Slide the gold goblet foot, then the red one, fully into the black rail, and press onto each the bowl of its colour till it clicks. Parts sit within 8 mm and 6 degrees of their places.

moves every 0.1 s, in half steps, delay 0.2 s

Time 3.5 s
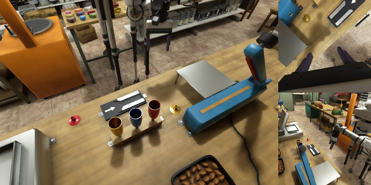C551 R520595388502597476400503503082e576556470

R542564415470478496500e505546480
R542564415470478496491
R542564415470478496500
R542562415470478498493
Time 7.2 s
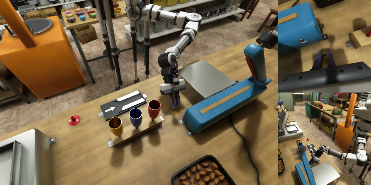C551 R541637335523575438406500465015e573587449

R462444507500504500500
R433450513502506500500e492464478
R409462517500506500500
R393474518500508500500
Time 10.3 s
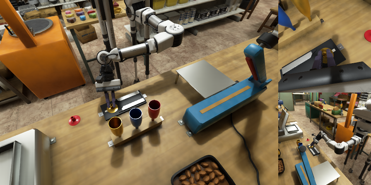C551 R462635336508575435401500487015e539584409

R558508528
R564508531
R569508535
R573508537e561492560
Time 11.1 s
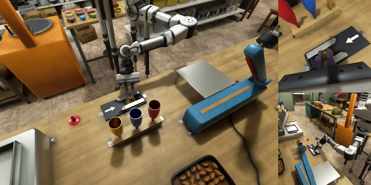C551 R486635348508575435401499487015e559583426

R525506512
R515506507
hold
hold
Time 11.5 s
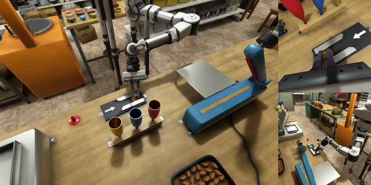C551 R492635351508575435401499487015e565582434

R502504502
R502502500502498500522
hold
hold
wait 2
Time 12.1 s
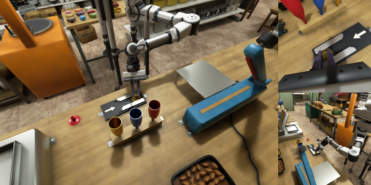C551 R492635352508575435401499486022e565583434

R498500500
hold
hold
hold
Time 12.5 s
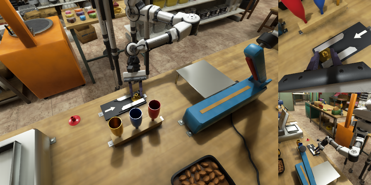C551 R492635352509576435401499486037e565582434

R500490502
R500476506
R499452510500502498500
R493438511500504500500
R462448497498506500500
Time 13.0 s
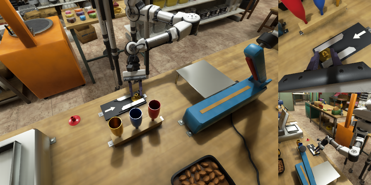C551 R492633352509576435401499486037e565581434

R428468479498510500503
R403490467498518500500
R397500465498524500500e441500434
R395506466498524500500e441500438
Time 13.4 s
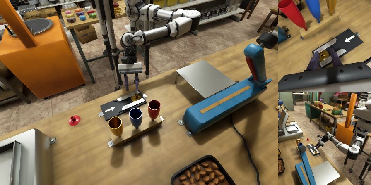C551 R485624352506575434400500491037e562577430

R393508466498522500503
R393510466498520500500
R395508466498518500500
R397510465498518500500
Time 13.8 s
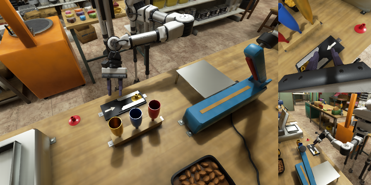C551 R464624344496575433400500506041e550577416

R397510465498518502503
R395508466498520502500e425506459
R397508467498520500500e425504463
R406508471498518500500e430502469
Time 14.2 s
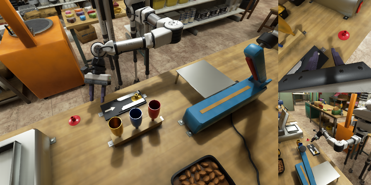C551 R442626337487574434402500519044e535579406

R420508474498514500500
R444504480498510500500
R465502489
R484502495500504502500
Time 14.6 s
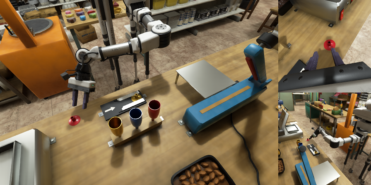C551 R423628331479573435405500531044e520580399

R494500498500502502500
hold
hold
R500500500
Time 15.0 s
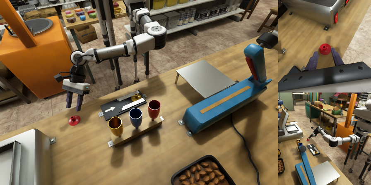C551 R418628329477573436406500534044e517581398

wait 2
R500506494
R497512488500500500494
R492524478
R490532473500500498491
R490534469
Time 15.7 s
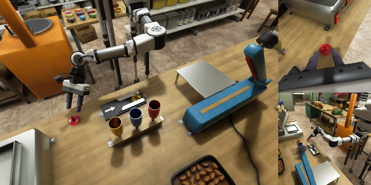C551 R418629328477573436406500533044e516581398

R490530473
R495524480
R495516486
hold
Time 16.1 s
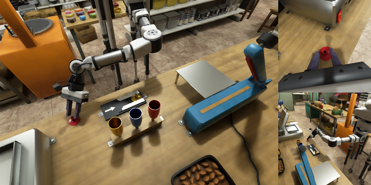C551 R416635322478573436406500533035e511585397

hold
R500500500500500500497
R500502500500500500466
hold
hold
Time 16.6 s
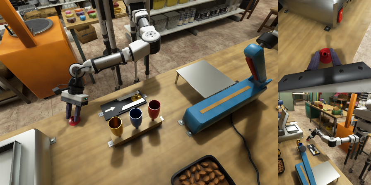C551 R416637320478573436406500533035e510586396

hold
hold
hold
hold
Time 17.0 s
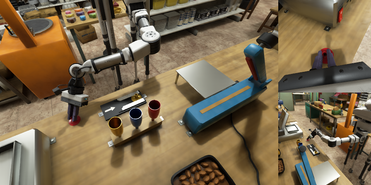C551 R416638320478573436406500533015e510586396

hold
R500490500
R502478500
R514458503500498500500
R531448508500492500500
R557452518500482500500
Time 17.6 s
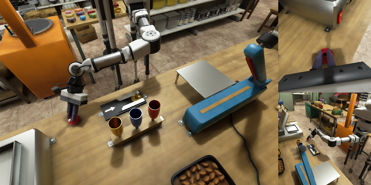C551 R416635321478573436406500533015e510585396

R580466526500474500500
R598480529500470500500e566482521
R602492531500470500500e568488525
R601506531502470500500e560496524
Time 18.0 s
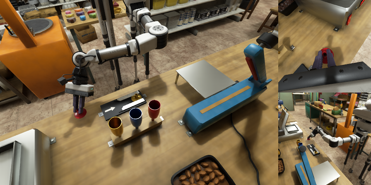C551 R429626325486573433402500521015e518580398

R596512529502468500500e554500524
R588516528500468498500
R576516525500472498500
R555514518500480498500
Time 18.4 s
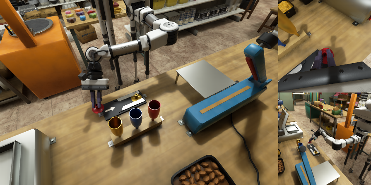C551 R449627331500573432400500499015e531579404

R537510511500488500500
R516504505500494500500
hold
hold
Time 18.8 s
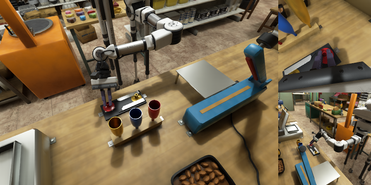C551 R459629334509573432401500487015e537580407

R498500500
hold
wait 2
R502510502
R506522504
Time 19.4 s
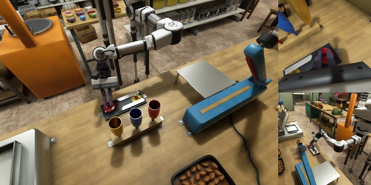C551 R459629334509573432401500487015e537580407

R510532505
R513534507
R523526514
R536514519
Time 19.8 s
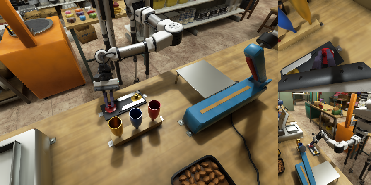C551 R460634335509573432401500487015e538582408

R546510523502500500500
R548508523
R552508526
R554508528502500500500e547490539
